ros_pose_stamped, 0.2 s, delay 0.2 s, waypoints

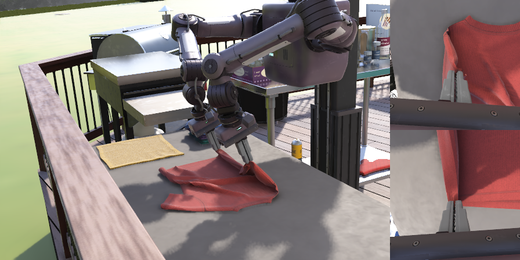R 385 -19 852, -32 1 -95, 95 0 -32, 2. L 413 254 904, -33 0 -95, 95 0 -33, 2. Base. Camera 991 1312 1375, -35 -89 -30, -92 39 -7
right_pose: {position: {x: 0.3850, y: -0.0187, z: 0.8524}, orientation: {x: -0.699, y: -0.696, z: 0.113, w: 0.118}}
right_gripper: {position: 0.0016}
left_pose: {position: {x: 0.4131, y: 0.2541, z: 0.9042}, orientation: {x: -0.698, y: -0.697, z: 0.116, w: 0.118}}
left_gripper: {position: 0.0020}
base: {forward: 0.0000, left: 0.0000, turn_left: 0.000}

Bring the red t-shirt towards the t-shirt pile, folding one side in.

right_pose: {position: {x: 0.3918, y: -0.0195, z: 0.8486}, orientation: {x: -0.698, y: -0.694, z: 0.124, w: 0.127}}
right_gripper: {position: 0.0000}
left_pose: {position: {x: 0.4302, y: 0.2539, z: 0.8954}, orientation: {x: -0.696, y: -0.695, z: 0.125, w: 0.127}}
left_gripper: {position: 0.0000}
base: {forward: 0.0000, left: 0.0003, turn_left: 0.000}
